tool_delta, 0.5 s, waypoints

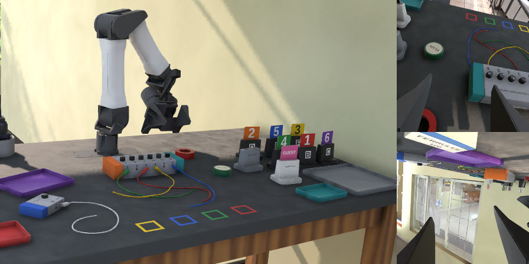R -508 331 1212, 95 29 -7, -2 30 95, 75. L -37 316 1494, 44 44 -79, -87 -3 -50, 75. Camera 434, 2 22 97, 100 -8 0

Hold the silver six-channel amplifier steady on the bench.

R489499502496510499425 L507509506489495517452
